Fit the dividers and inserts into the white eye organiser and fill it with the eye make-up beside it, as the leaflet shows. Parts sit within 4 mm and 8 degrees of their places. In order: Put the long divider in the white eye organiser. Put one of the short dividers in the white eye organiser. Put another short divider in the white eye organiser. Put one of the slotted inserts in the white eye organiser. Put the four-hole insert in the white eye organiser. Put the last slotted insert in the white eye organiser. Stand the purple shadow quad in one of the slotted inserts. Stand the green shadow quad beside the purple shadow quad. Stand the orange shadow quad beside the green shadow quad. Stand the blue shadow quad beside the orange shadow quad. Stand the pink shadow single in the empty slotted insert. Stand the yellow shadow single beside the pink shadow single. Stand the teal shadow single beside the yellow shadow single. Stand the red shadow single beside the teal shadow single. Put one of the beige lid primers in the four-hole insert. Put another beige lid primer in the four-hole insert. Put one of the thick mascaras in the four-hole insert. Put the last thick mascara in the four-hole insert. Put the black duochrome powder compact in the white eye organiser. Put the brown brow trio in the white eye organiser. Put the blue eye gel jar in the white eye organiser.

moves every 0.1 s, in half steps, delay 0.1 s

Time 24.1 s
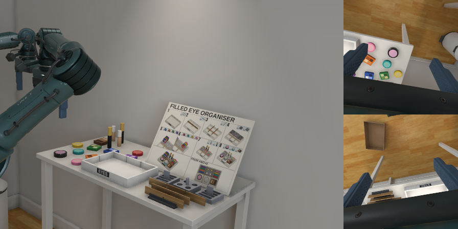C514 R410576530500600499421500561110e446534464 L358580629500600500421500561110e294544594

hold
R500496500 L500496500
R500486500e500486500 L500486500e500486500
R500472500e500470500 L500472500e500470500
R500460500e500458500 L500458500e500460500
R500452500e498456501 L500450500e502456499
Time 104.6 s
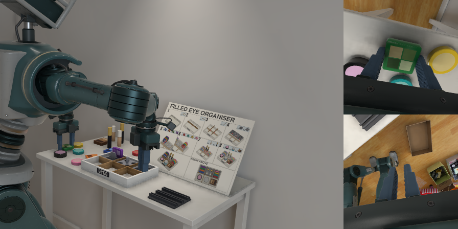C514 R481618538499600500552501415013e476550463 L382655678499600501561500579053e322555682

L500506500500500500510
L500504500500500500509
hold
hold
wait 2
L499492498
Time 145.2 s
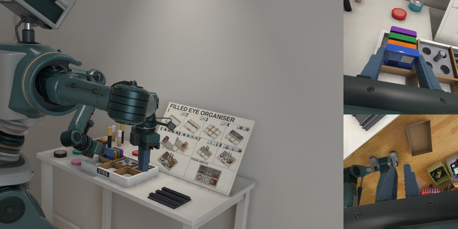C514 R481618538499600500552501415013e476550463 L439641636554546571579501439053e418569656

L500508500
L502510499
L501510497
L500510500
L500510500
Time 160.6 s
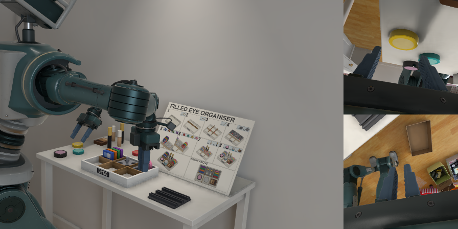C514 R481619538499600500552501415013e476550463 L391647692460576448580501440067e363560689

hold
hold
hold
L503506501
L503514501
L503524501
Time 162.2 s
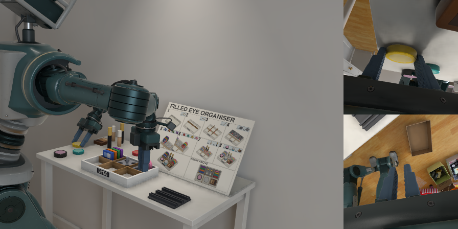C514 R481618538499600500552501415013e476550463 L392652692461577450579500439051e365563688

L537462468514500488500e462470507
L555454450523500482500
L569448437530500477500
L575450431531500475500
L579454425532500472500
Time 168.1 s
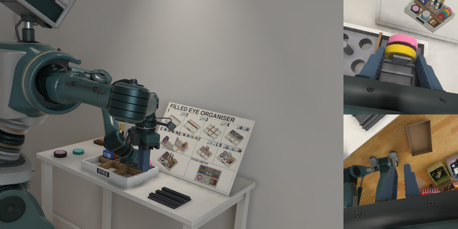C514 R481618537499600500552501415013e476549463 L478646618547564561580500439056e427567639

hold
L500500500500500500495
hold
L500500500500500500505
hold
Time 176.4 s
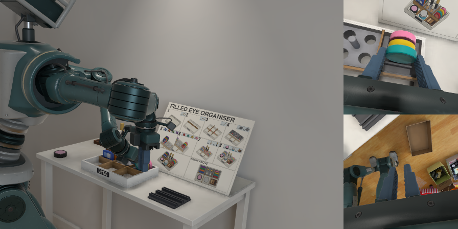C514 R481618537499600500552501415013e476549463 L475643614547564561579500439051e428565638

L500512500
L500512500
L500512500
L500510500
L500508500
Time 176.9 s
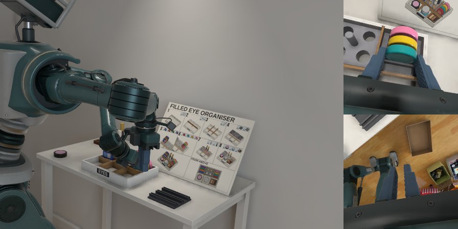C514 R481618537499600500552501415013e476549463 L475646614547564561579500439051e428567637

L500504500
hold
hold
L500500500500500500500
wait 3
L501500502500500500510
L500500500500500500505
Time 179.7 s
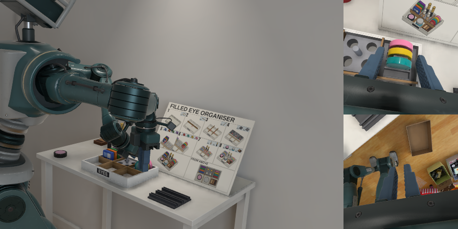C514 R481619537499600500552501415013e476549463 L476635617548565559577500437056e427559643

L529446592494532507500e443422594
L527458603495538509500e427426597
L521470606495542509500e416442590
L512486609494544511500e401466592
L501504608494548511500e392506589
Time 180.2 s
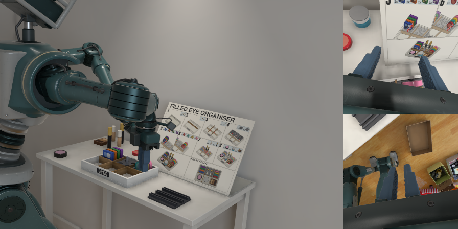C514 R481618537499600500552501415013e476549463 L482622644560571537551501414067e405540672

L487528600496550510500e390540579
L475548599496550510500e395554564
Re500500500 L463566584496548510500e418552542
L456578572499546509500e445536524
L454580557501540508500e464530512
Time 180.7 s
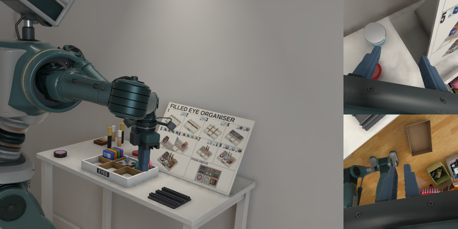C514 R481619537499600500552501415013e476549463 L475634670560579506509500400067e381551686

L460568544500532506500e479526506
L469552530502522506500e486526503
L483532516502514504500e490524502
L492514507e492516501
hold
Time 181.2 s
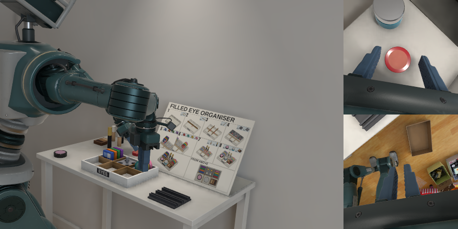C514 R481618537499600500552501415013e476549463 L467648679556583493487500401067e377557687

hold
hold
L500506500
L500514500e497518499
L502522499e493530499
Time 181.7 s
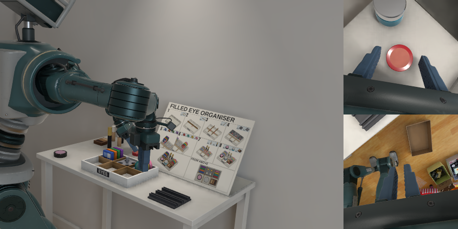C514 R481618537499600500552501415013e476548463 L467650679556583493487501401067e377559686

L500526500
L500522500
L502514499501500497479
hold
L498504501500500500500
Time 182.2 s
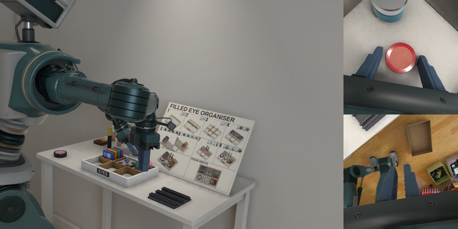C514 R481618537499600500552501415013e476549463 L467654678557582493487501401052e377563686

hold
L500500500
L499494498501502502500
L500488494502506504500
L502480484504514509500
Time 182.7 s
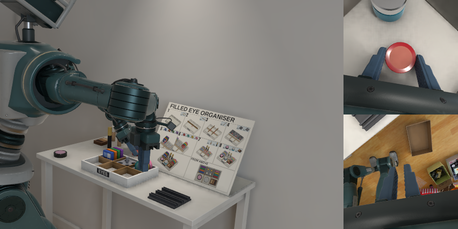C514 R481619537499600500552501415013e476549463 L467654678556583493486501401051e377563686

L503476471507522517500
L504474457512534525500
L503474449515544531500
L503476445516548534500
L503478443518550534500
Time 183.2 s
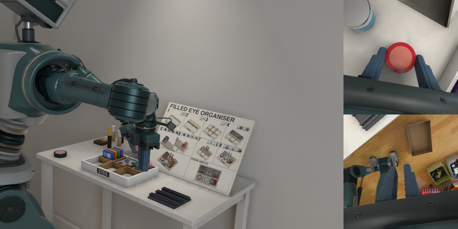C514 R481618537499600500552501415013e476549463 L468647667531594487453503412051e387556683

L500480442522550532500
L501480444525550529500
L501482444528548525500
L503480443531550524500e574470442
L503480443532550521500e574464433
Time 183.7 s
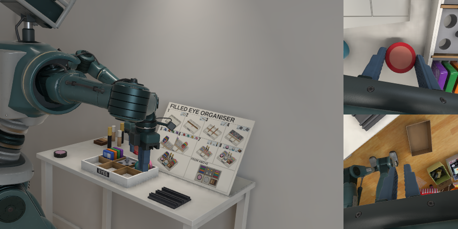C514 R481618538499600500552501415013e476549463 L468642653504600500421503439051e402551675

L503480443534548519500e565472432
L503480443536548514500e556474432
L503480443537550511500
L501480444538550508500
L500480442539550506500
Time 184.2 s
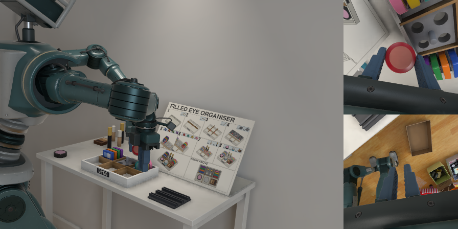C514 R481618537499600500552501415013e476549463 L470635636497593537401502487051e422542653

L503480443537548500500e533488433
L503480445538548498500e525510449
L503480445536548494500e519528462
L505482442537550489500e515536468
L505484442535550486500e513546473
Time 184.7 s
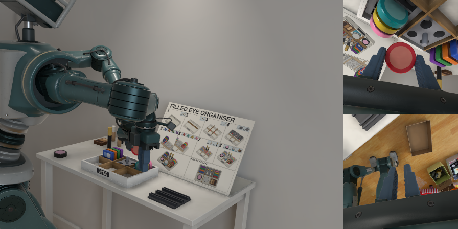C514 R481619538499600500552501415013e476549463 L471630622519577561404502528051e428543641

L504490446531544485500e512542471
L503508455525538488500e510538466
L502528467520528492500e505546476
L501542480511516495500e498566490
L501552493504506498500e495560498
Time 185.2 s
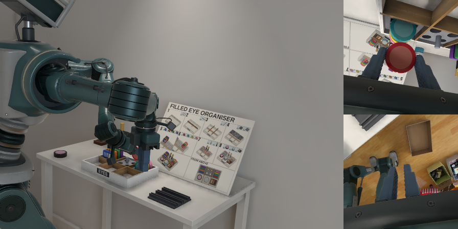C514 R481619537499600500552501415013e476549463 L472634610549557566420499560051e430559633

L500542500e496538495
L500528500
L500514500
hold
hold
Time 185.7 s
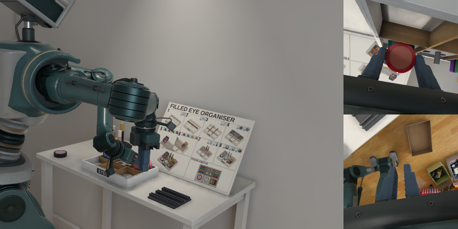C514 R481619537499600500552501415013e476548463 L472641610549557566420499560051e430564632

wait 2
L503500501
L503502503499500498500
L501506502
L500508500
L500510500
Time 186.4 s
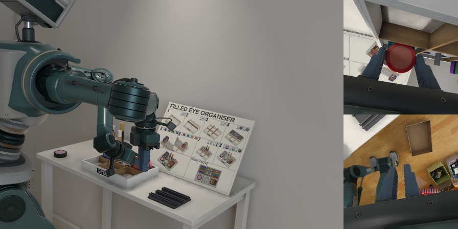C514 R481618537499600500552501415013e476548463 L472641611550557566420500560051e430565632

L500510500
L500510500
L500508500
L500508500e496518502
L500508500e494520507
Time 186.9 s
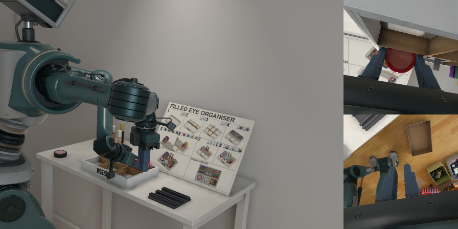C514 R481619537499600500552501415013e476549463 L472644610550557566420500560051e429567632

hold
hold
hold
L500500500500500500510
L500500500500500500505
hold
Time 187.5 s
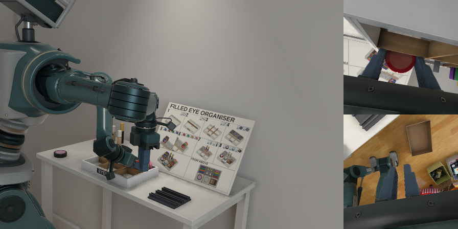C514 R481618537499600500552501415013e476549463 L472645611550557566420500560052e429569632

hold
hold
hold
hold
hold
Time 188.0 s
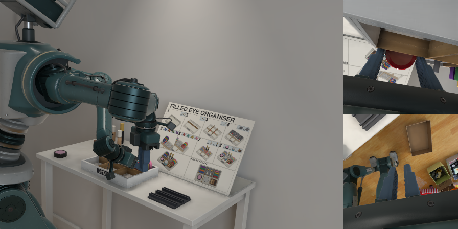C514 R481618537499600500552501415013e476549463 L472645611550557566420500560056e429569632

hold
hold
hold
hold
L500490500
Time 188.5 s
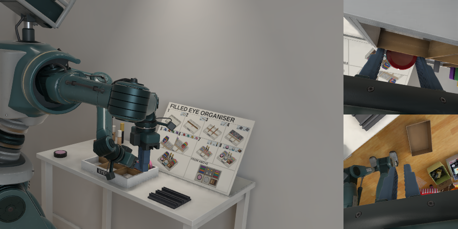C514 R481618537499600500552501415013e476549463 L472645611550557566420500560056e429569632

L500478500
L500460504
L497448510499502503500
L492446527494502507500
L485454549489504511479
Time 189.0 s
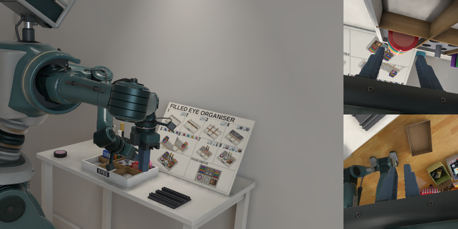C514 R481619537499600500552501415013e476549463 L472635612550558565421499561056e429563635

L476472579484506515500
L470488601480508519500
L466498613477508522500
L463502616475508523500
L463504616473508524500
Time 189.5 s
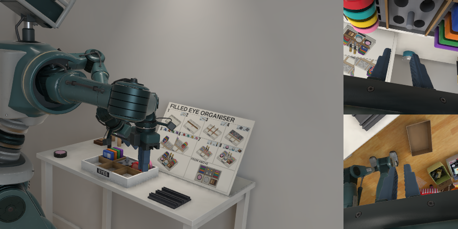C514 R481619537499600500552501415013e476549463 L464630636542576550425498566035e416549662

L463504616475508523500
L464502618476510525500e381488574
L464502618476510525500e386500559
L464504618478508526500e408500539
L465504620478510526500e432494523
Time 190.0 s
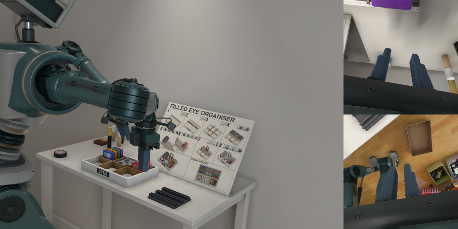C514 R481618538499600500552501415013e476549463 L452632671524594524431499573035e380543685

L466502619478510526500e452502515
L466502618478510526500
L467504604480510525500
L472504591483508522500
L482502561489506515500
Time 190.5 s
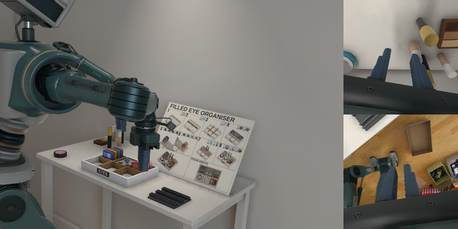C514 R481618537499600500552501415013e476548463 L443632700503600503438500578035e374546688

L488500539495504509500
L496500517
L498500505501502502500
hold
L500500500500500500500
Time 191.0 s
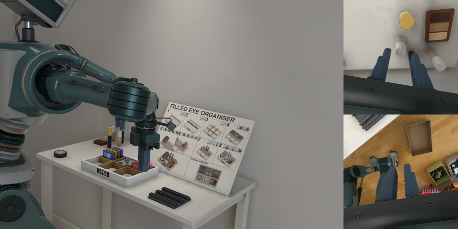C514 R481618537499600500552501415013e476548463 L441632705499600500440499580035e375547687

L500502500
L500508500
L500518500
L500532500
L500540500501500502500
L499536498
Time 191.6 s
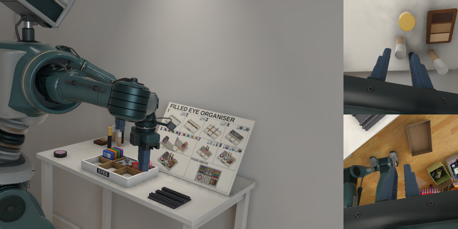C514 R481618537499600500552501415013e476548463 L441636705499600500439500579035e376549687

L500524500500500500480
L498510501
L500502500
hold
hold
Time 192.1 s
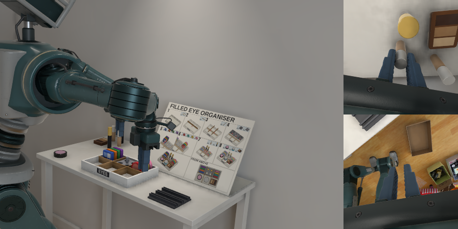C514 R481618537499600500552501415013e476548463 L441642705499600500439499580019e377552687

hold
L500498500500500500495
L500492496
L501484487
L505474464
L507466439e496466500
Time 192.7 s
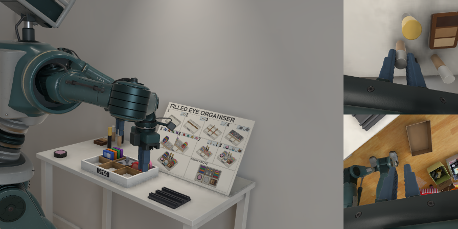C514 R481618537499600500552501415013e476548463 L441639703499600500439499579019e377551687

L511460411
L515460393
L516460381
L516462375
L517462377e538468482
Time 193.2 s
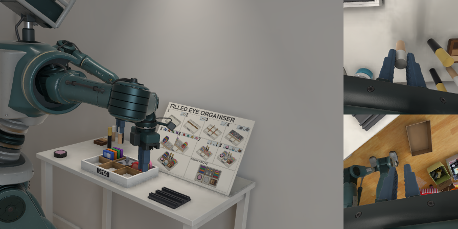C514 R481618537499600500552501415013e476549463 L445629676499600501439499579019e378543686

L516464379e547468477
L515464377
L515464377
L516470386
L514484397
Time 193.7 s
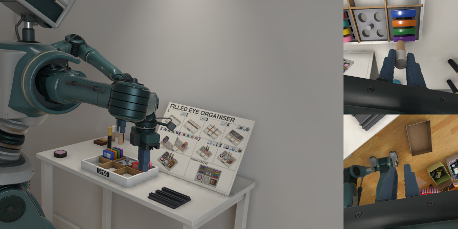C514 R481618537499600500552501415013e476549463 L451619643499600501439499579019e391535680

L510510423e549498467
L505536448
L503556475
L501562491
L500548500
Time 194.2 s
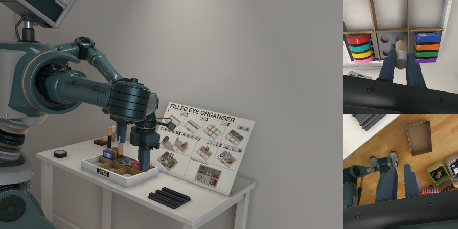C514 R481618537499600500552501415013e476549463 L453628628499600501439499579019e404539672

L500530500
L500514500
hold
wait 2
L500502500
L502504499
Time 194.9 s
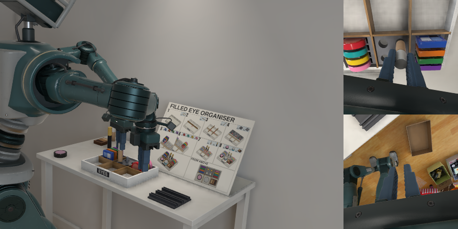C514 R481618537499600500552501415013e476549463 L453632628500600501439499580019e405541672

L502508499
L502508499
L500510500
L500510500
L500510500
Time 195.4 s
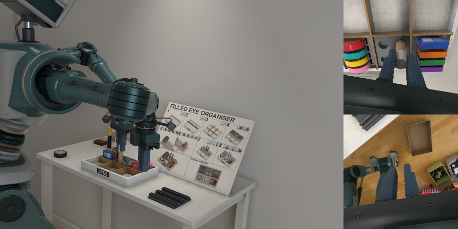C514 R481618537499600500552501415013e476549463 L453635628499600501439499579019e405543671

L500508500
L500510500
L500510500
L500510500
L500508500
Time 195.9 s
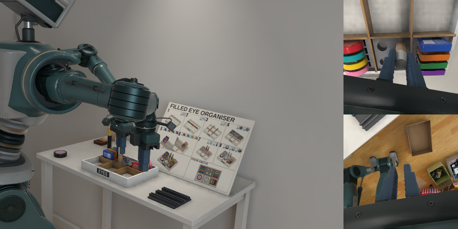C514 R481618537499600500552501415013e476549463 L453637628499600501439499580019e406544671

L500508500
L500510500
L500508500
hold
hold
